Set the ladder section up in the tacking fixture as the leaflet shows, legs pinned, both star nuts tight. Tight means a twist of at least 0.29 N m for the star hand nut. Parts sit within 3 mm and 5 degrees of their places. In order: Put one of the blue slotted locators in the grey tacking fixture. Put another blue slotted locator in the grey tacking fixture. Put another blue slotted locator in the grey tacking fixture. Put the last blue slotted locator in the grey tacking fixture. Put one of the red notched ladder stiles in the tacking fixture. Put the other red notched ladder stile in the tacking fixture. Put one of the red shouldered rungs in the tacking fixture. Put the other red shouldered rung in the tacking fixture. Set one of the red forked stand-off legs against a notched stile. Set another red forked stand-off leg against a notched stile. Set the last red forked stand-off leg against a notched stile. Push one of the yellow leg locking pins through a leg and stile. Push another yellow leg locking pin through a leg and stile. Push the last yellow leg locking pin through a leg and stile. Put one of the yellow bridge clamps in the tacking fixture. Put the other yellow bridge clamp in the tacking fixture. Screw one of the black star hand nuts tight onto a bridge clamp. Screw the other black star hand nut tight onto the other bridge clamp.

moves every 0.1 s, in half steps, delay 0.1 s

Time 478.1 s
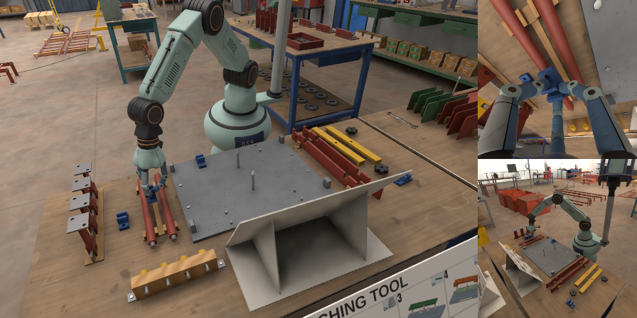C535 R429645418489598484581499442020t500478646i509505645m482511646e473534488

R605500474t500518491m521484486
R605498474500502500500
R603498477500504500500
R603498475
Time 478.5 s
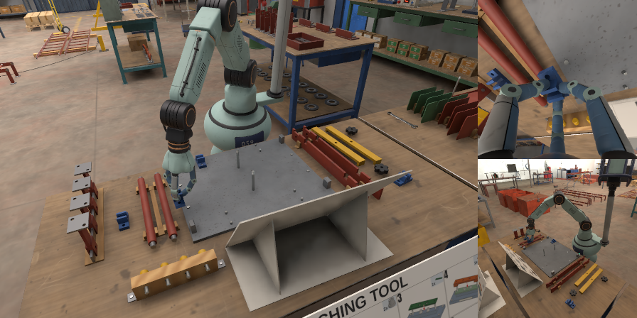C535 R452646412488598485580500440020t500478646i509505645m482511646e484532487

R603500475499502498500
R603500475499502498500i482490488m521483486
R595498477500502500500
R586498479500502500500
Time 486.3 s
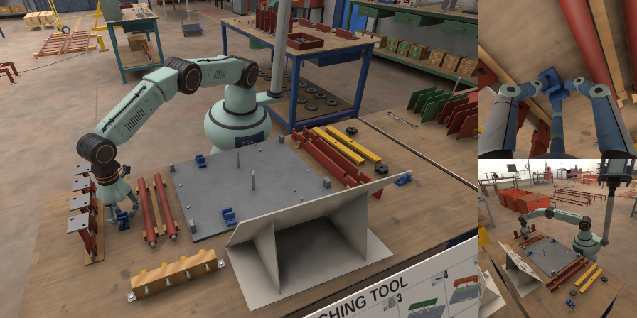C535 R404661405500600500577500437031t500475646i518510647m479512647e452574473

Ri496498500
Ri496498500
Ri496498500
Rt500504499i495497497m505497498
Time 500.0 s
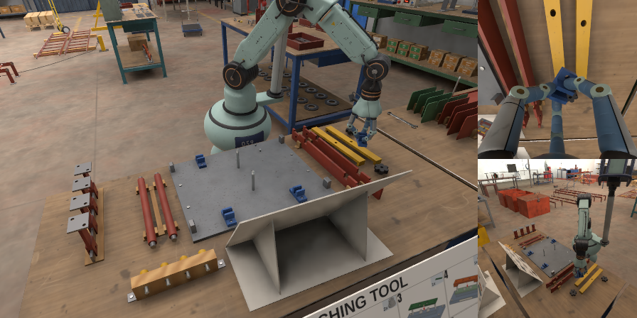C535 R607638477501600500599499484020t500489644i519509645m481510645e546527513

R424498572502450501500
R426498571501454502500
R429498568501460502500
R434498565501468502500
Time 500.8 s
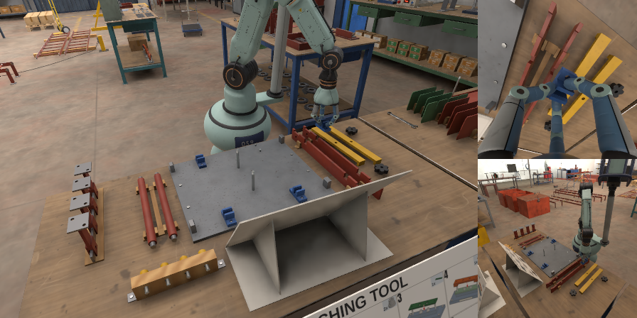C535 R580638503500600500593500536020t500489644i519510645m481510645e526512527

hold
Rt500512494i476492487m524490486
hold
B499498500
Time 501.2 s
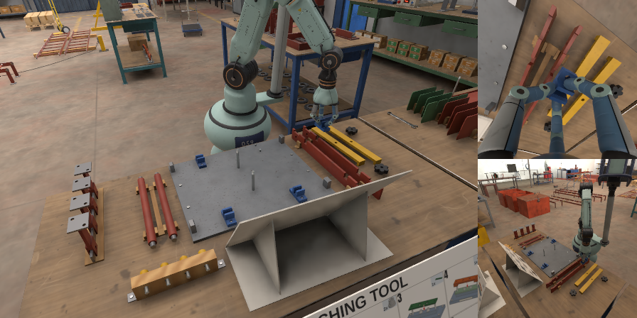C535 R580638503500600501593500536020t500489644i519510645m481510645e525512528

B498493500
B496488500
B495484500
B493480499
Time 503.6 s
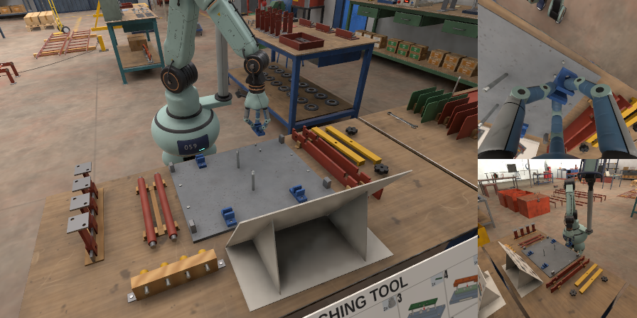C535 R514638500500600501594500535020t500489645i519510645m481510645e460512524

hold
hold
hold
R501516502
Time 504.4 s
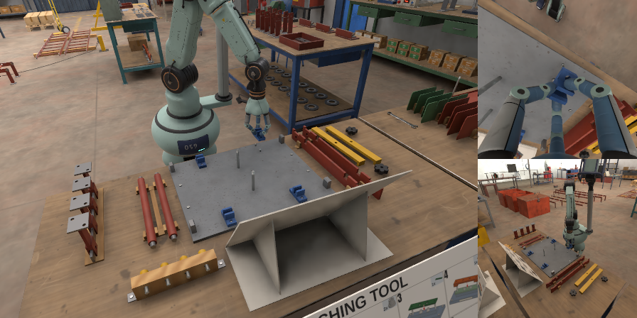C535 R515645500500600500593500536020t500489645i519510645m481510645e464514522

R498506501
hold
hold
R498512499501500498500
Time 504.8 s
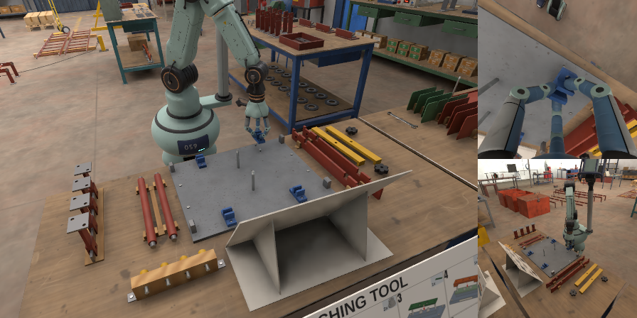C535 R515647500500600500593500536020t500489645i519510645m481510645e466515521

R495526497503500497500t500509495m527491484
R495530497503500497500
R497528497503500495500
R498524499
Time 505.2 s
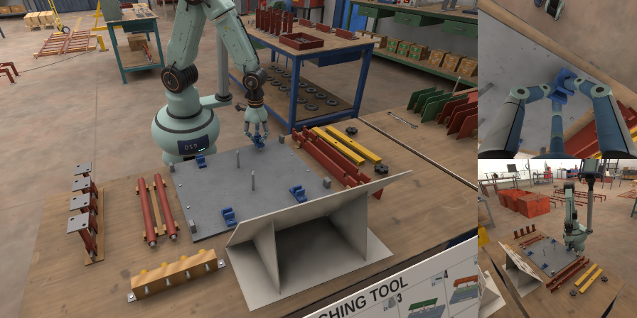C535 R514653500502600502593497536020t500489645i519510645m481510645e469516519

R498518501
R500516500
R500516500
hold
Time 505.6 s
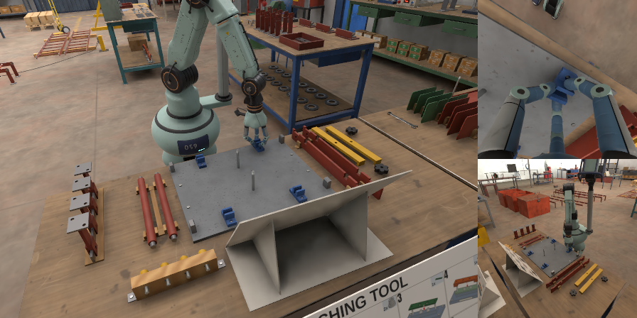C535 R514657500503600502593496536020t500489645i519510645m481510645e472519516

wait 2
R500502500t500506497i481492490m520492490
Rt500502499i493498497m507498497
Rt500499500i501501500m499501500
Rt500497500i502502500m497502500
Rt500495500i504503500m496502500
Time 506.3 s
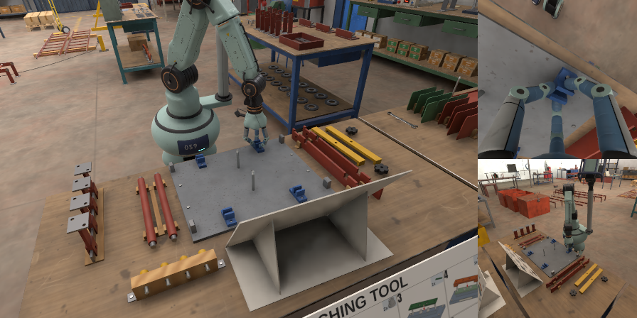C535 R514658500504600502593496536022t500488645i520510645m480510645e472519516

Rt500484501i508506501m492506501
Rt500484501i508506501m492506501
Rt500489501i503503501m497503501
Ri498499500m501500500
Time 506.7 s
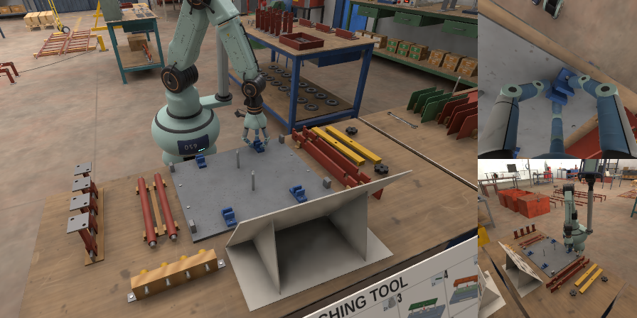C535 R514658500503600502593496536041t500475646i527515646m474515646e473519516

Ri497498500
Rm502499500
hold
hold
R500482500t500499500i501501500
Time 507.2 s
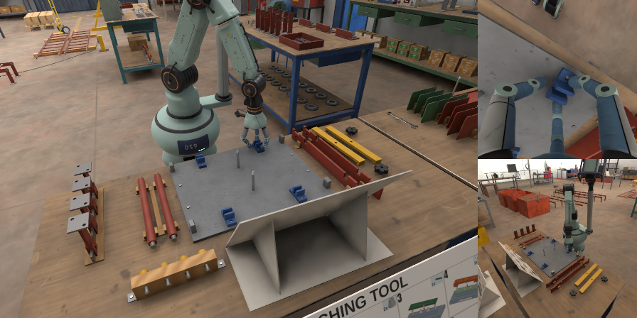C535 R514658500503600502593496536043t500471646i525514646m474515646e473519516

R500464500
R508460498
R516464492502500499500
R529472484501500498500m499500500
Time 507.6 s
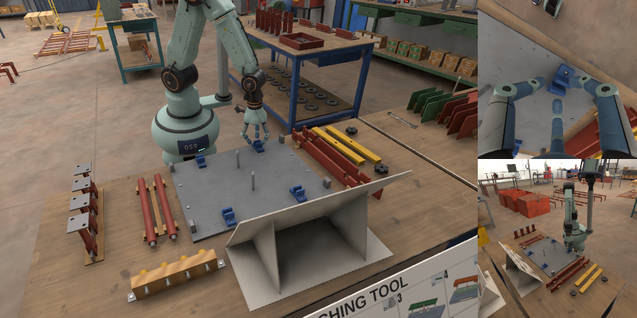C535 R514652499504600502593496536044t500470646i526515646m475515646e469517518

R538480480501500496500
R544486478503500495500
R548490477503500495500
R542494479501500496500
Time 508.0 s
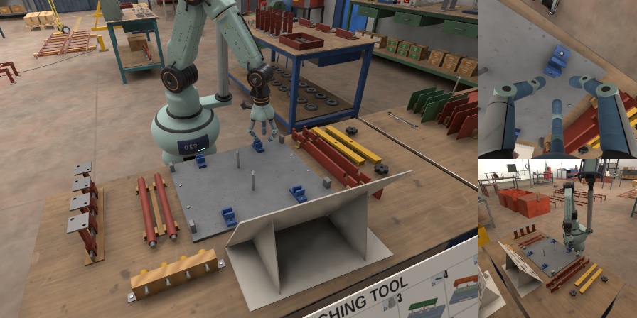C535 R522647495506600504593493536044t500470646i526515646m474515646e469517518

R536496480501500496500
R545496476502500493500
R562498469504500491500
R579498461503500489500
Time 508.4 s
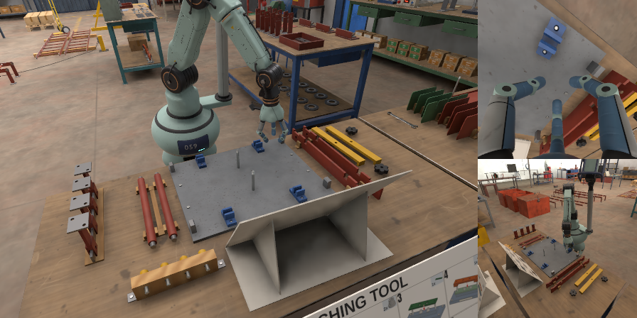C535 R532646490510599505593489536044t500470646i526515646m474515646e473520515

R585500455505500486500
R587500454505500486500
R587500454505500486500
R589500454503500487500
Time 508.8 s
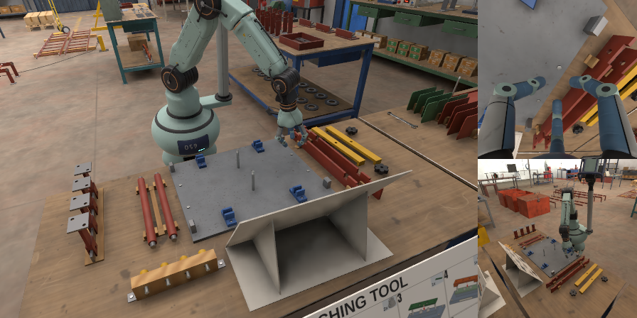C535 R550646481518598509591480535044t500470646i526515646m474515646e482527509

R589502454503502487500
R579502461501502489500
R564500467502500491500
R544500478
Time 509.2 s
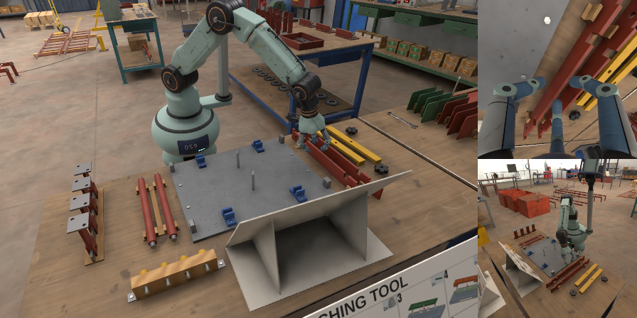C535 R569646471526596511590472534044t500470646i526515646m474515646e491538503

R526502487
R513508494
R505514497
hold
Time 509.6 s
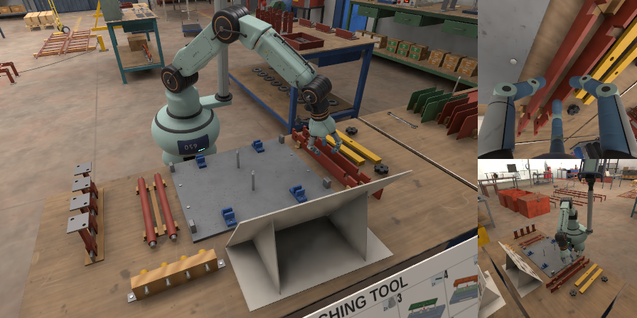C535 R576647468528595512589470535044t500470646i526515646m474515646e494543501

R500502500
hold
hold
R501514502
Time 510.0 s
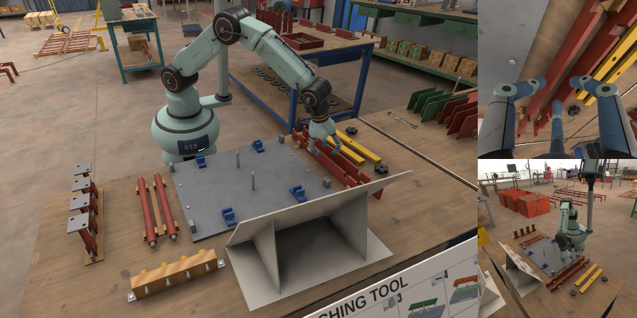C535 R576648468528595512589469534044t500470646i526515646m474515646e495544501

R502530501501502498500
R502540501
R500542500
R500536500
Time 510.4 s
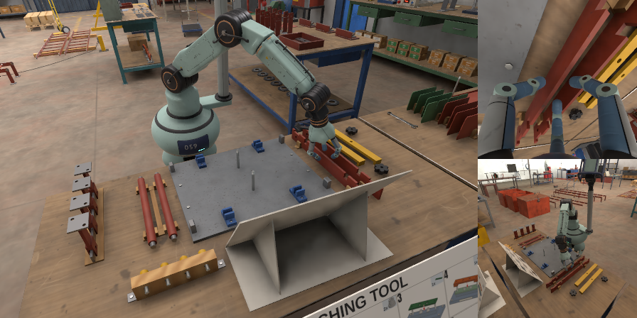C535 R576653468529595512589468533044t500470646i526515646m474515646e496546500

R498528501
R500514500
hold
hold
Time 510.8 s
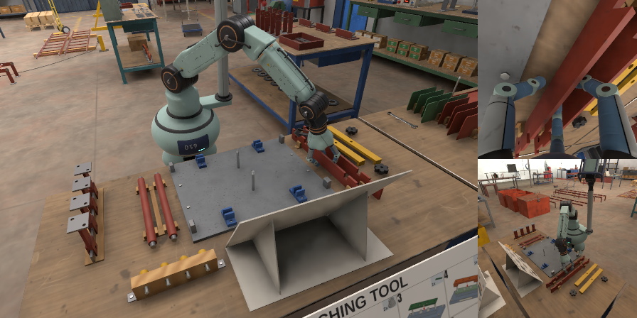C535 R576659468529595512589468533044t500470646i526515646m474515646e498549498

hold
Rt500508503i493496502m507497502
Rt500517497i486491494m515492494
Rt500524489i486491494m515492494
Rt500526485i486492493m514492493
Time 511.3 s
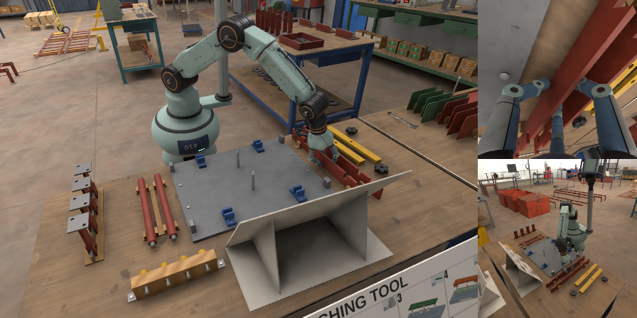C535 R576659468529595512589468533024t500481646i518510645m482510645e498549499

Rt500524483i487492492m513492492
Rt500522482i487491492m512490492
R500498500t500522481i490490493m509489493
Rt500520482i493489494
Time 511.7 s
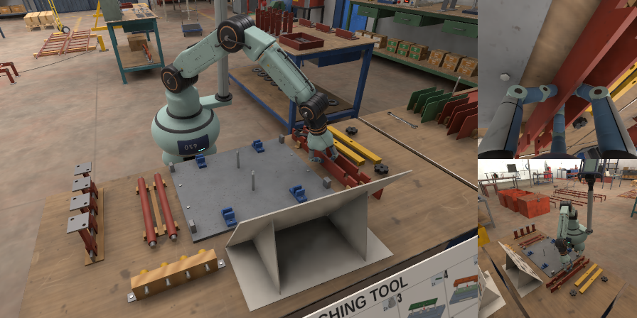C535 R576660468529595512589469533009t500492639i510511642m490511642e498550498

Ri495489494m506488494
Rt500518485i496489495m505488495
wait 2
R501488502
R501480502
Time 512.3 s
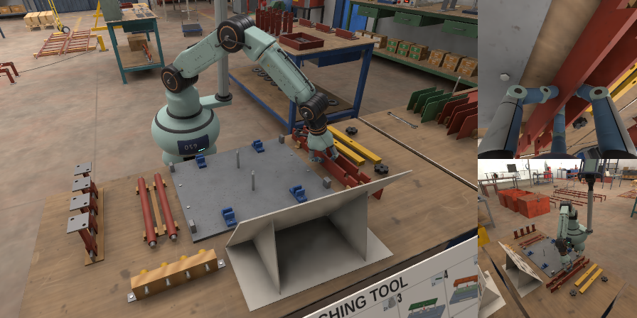C535 R576660468529595512589468533009t500494637i510511642m490511642e498550498

R500464500
R500448500
R499438498499496498500
R497430497500490500500
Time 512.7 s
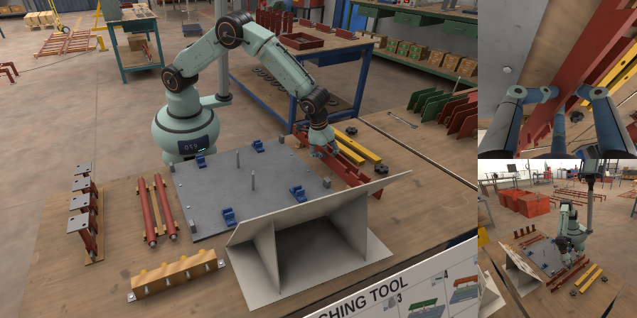C535 R576653468529595512589469534009t500494637i511511642m489511643e496547500

R495430495500488500500
R492440494500488500500
R487446491500486500500
R484446488500484500500
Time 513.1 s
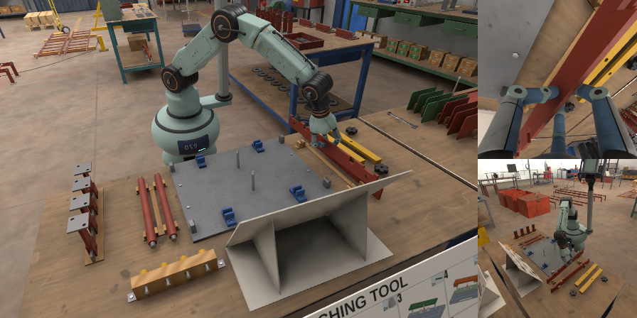C535 R575641467528595514585469542009t500494637i511512642m489511643e493542501

R479446483499482498500
R473448478500480500500
R463450470500476500500
R457452464500472500500
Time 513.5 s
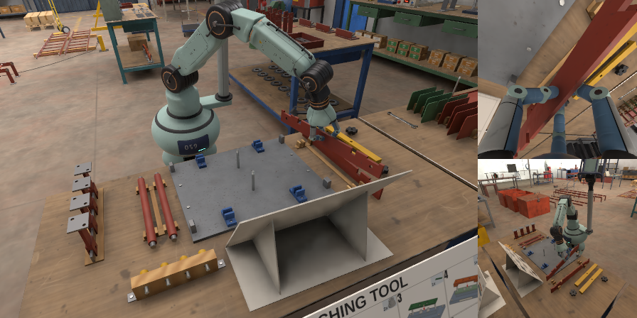C535 R569630462525595519577469556009t500494637i511512642m489511643e488539499

R452460459500470500500
R449468458500470500500
R449476456500468500500
R449482456500468500500
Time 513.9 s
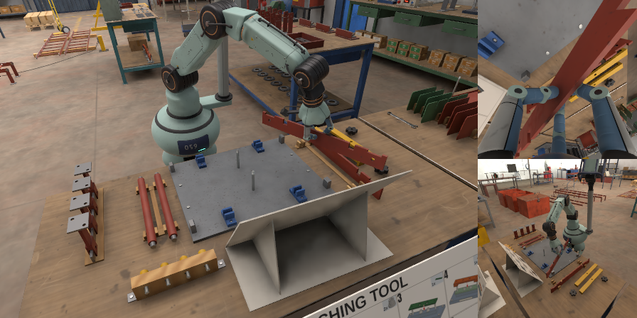C535 R560625454521595523564468570009t500494637i511512642m489511643e485539496

R449488456501468502500
R449490456501468502500
R449492458500468500500
R449492458500468500500
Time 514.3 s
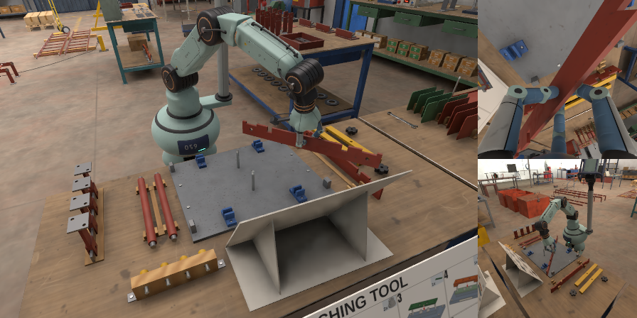C535 R549624444515595528544468584009t500494637i511512642m489511643e483542490

R449492458500466500500
R452494459500468500500
R451494457500468500500
R449494456500468500500
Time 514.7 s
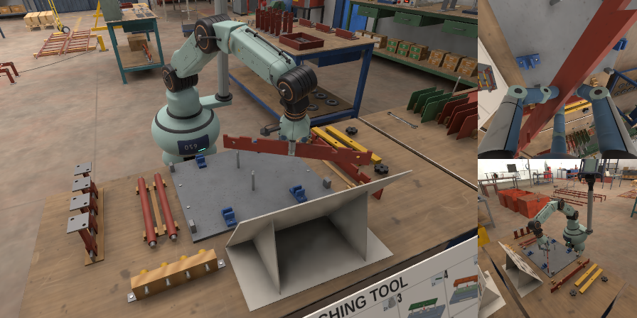C535 R538624435508595531522468592009t500494637i511512642m489511643e481547485

R449496456499468502500
R452498459499470502500
R452500461500472500500
R452504459500474500500
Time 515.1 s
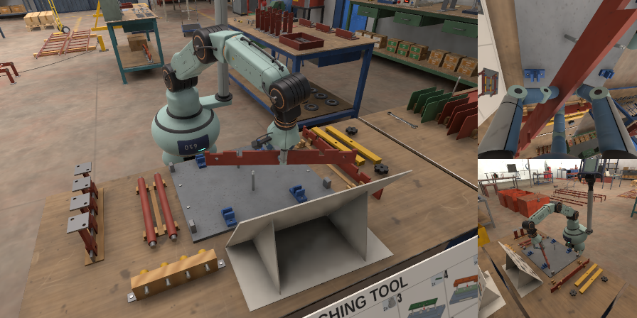C535 R527625426500595531499469595009t500494637i511512642m489511643e479553479

R457510462500476500500
R462514465500478500500
R470524471500478500500
R475534478500480500500
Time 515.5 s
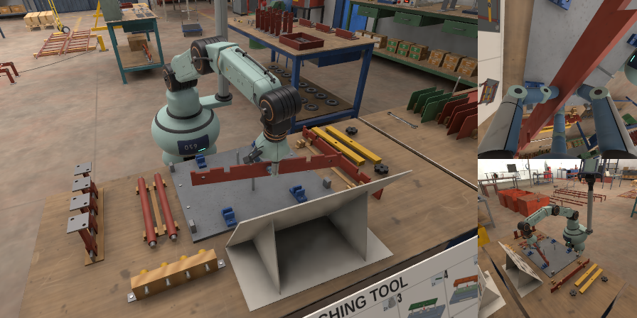C535 R517629417495595531482469593009t500494637i511512642m489511643e477559474

R488540487498484501500
R498540494498486501500
R504538499498486501500
R502534499500490500500
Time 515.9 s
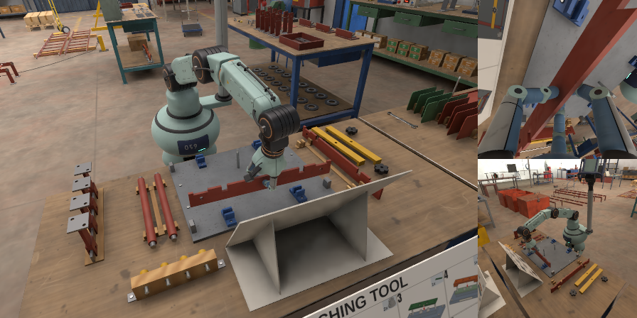C535 R515640414490595530470469590009t500494637i511512642m489511643e478566471

R502522499500494500500
R500512500
R500502500
R498500501
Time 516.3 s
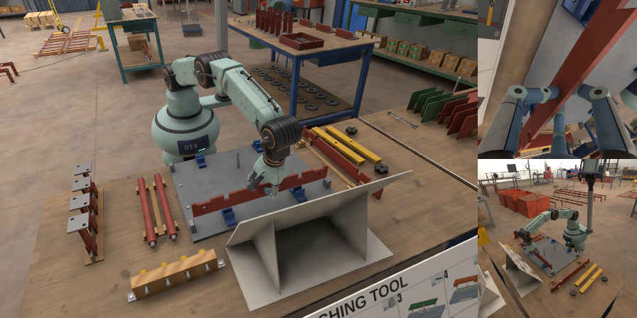C535 R515646414489595529466469589009t500494637i511512642m489511643e479569470

hold
hold
hold
R500492500500498500500
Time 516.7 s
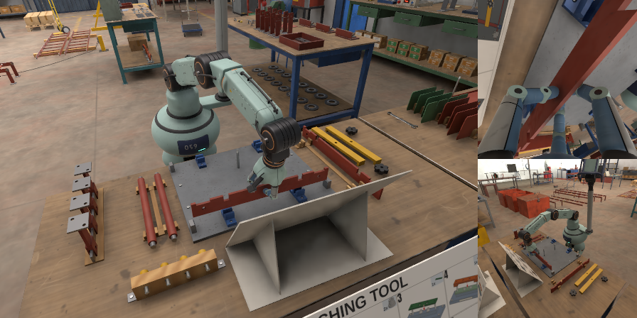C535 R515647414489595529467469589009t500494637i511512642m489511643e479569470

hold
R500496500502498499500
R502500501504498499500
R502502499504498499500
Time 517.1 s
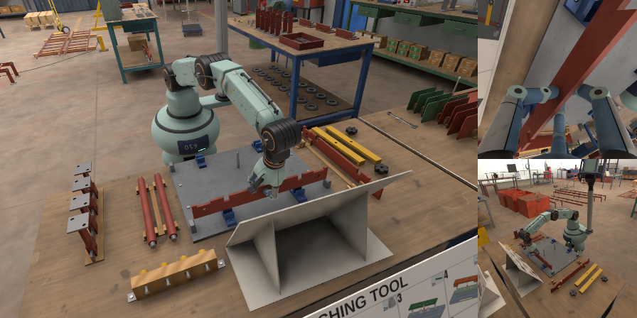C535 R515647414489595530465468588009t500494637i511512642m489511643e479570470

R500500500
R500500500
R501502502
R502502501499500498500
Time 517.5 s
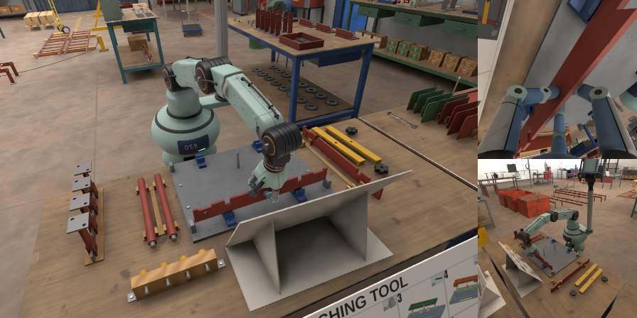C535 R516649414489594531464467587009t500494637i511512642m489511643e480573469

R502500501
R500498500500500500500
R498500499
R498502499
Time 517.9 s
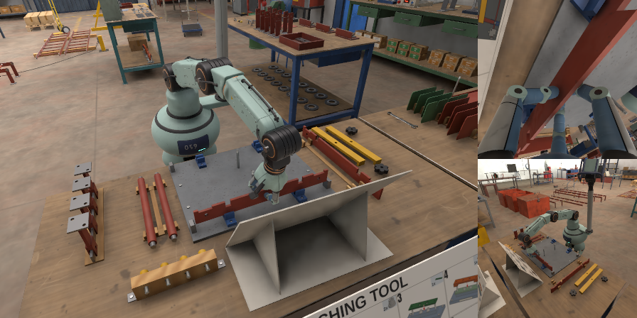C535 R516651414490594531464467587009t500494637i511512642m489511643e480574469

R498500499
R500500500
R500500500
R500502500
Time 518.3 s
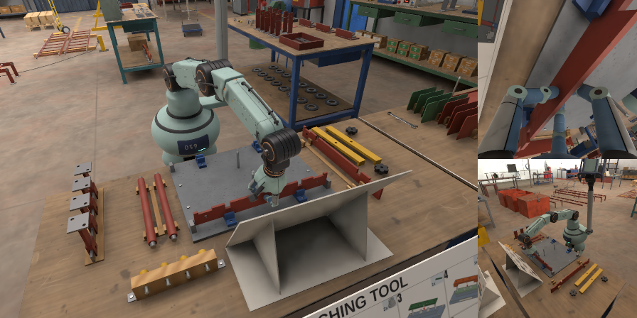C535 R516653414490595531464467587009t500494637i511512642m489511643e480575468

R500502500
R500502500
R500500500
R500498500
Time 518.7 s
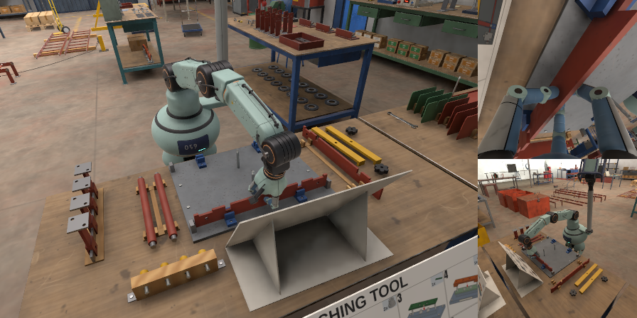C535 R516655414490595531464467588009t500495636i511512642m489511643e480576468

hold
hold
R501506502t500509494i497495498m503494498
Rt500500501i500500501m500500501
Rt500497500i502501500m498501500
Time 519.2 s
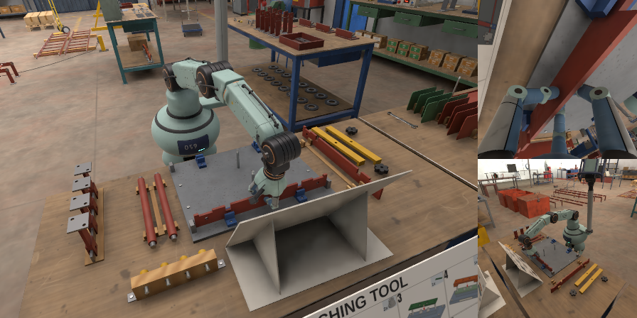C535 R516656414490595531464468588009t500495636i510513642m490512643e480577468

Rt500495501i504501500m496501500
R499504502t500489504i509502501m491502501
Rt500482508i513503503m487503503
Rt500482508i511501503m489502503
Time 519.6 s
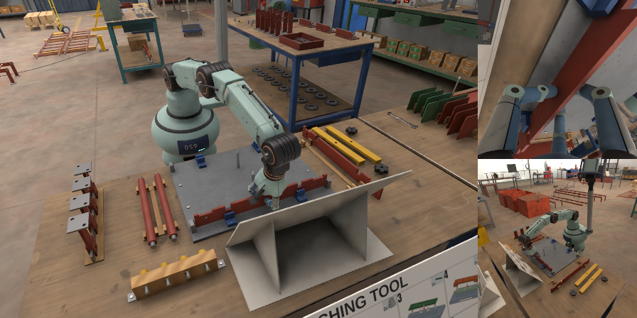C535 R516656414490595531464467587017t500490638i514514643m486514643e480577468

hold
Rt500494503i504499502m496500501
hold
R500496500t500498501
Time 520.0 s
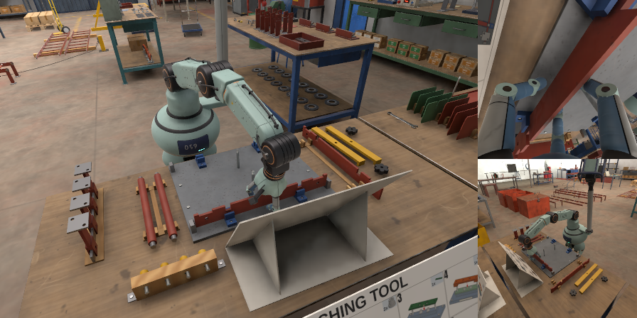C535 R516656414490595531464467587043t500471646i526515646m475515646e480577468

R500480500
R500462500
R498452501500504500500
R499452502498510501500
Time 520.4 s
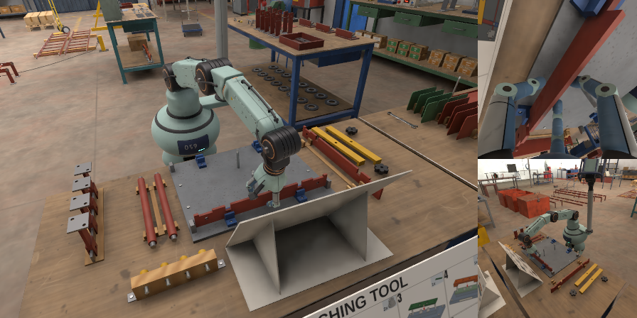C535 R516650414490595531464468588044t500470647i526515647m475515646e480574469

R501464502498510501500
R503478503498506501500
R508486506500506500500
R511486511500506500500
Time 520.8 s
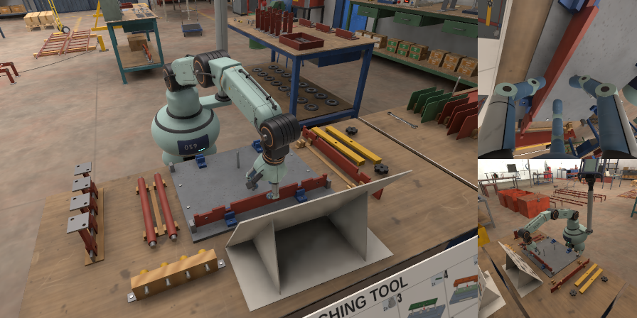C535 R517643415492595530471469590044t500470647i526515647m475515646e479568470

R514490515498506501500
R519492518498510501500
R534490526496516501500
R547488537496524501500
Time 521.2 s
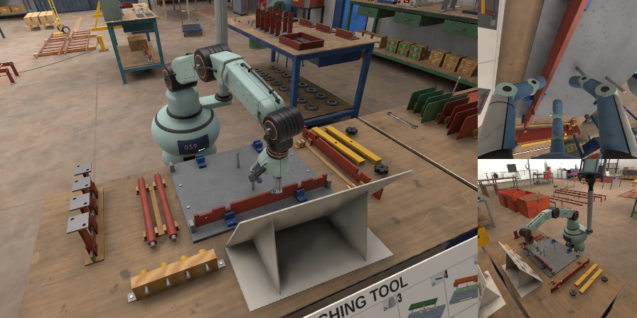C535 R520641418493595529477470592044t500470647i526515647m475515646e479565472

R561490550494534500500
R572494560494542500500
R579494564494550500500
R580496566494554500500
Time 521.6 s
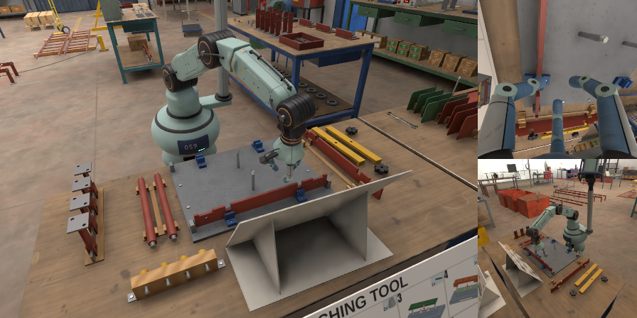C535 R535640430500597526504474596044t500470647i526515647m475515646e483557479

R580498566496556499500
R579500564498556499500
R579500564499556496500
R579498564501556496500
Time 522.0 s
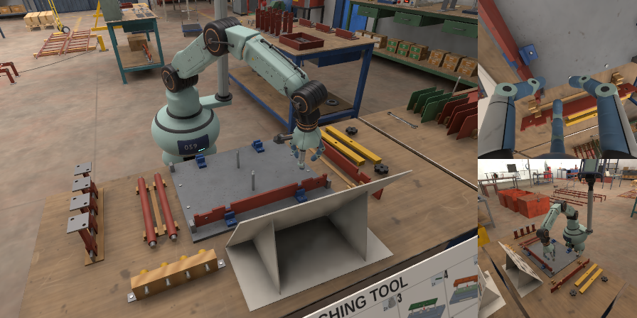C535 R555639446512597520548477584044t500470647i526515647m475515646e489548490

R577498564501556496500
R579502564503554495500
R579504564505548495500
R579506564505544495500
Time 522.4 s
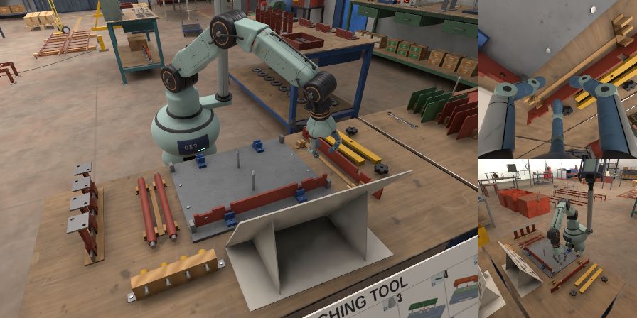C535 R571639458521597516574474562044t500470647i526515647m475515646e492546496

R574510559503538495500
R563514551503532495500
R547520537503522495500
R531522525503512495500
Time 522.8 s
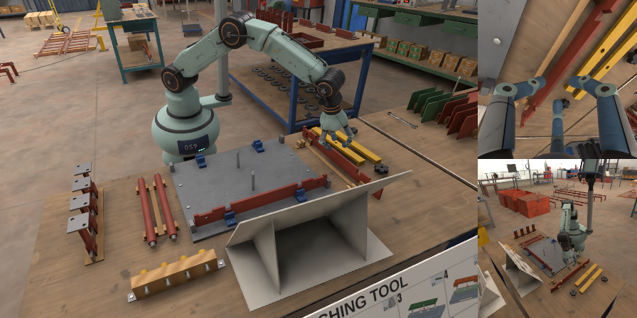C535 R586642470527596512587471539044t500470647i526515647m475515646e499548502

R516524512501506498500
R505526505500504500500
R502516499
R500504500
